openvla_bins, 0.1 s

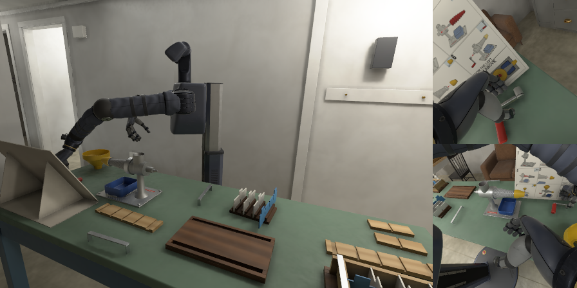R -407 -54 1235, 68 73 11, -37 47 -80, 66, tips 15 6 124, 21 88 126, 4 88 125, -12 88 122, -27 88 110. L -769 158 1081, -3 97 26, 51 -20 84, 47, tips 15 -16 125, 21 -79 126, 4 -77 126, -12 -78 122, -28 -80 109. Base. Camera 487, 3 -97 -25

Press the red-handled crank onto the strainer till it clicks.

128 128 128 128 128 128 177 128 128 128 128 128 128 128 128 128 128 128 128 128 128 128 128 133 129 128 128 128 101 128 127 128 128 129 128 128 129 128 128 129 128 128 128 128 128 128 128
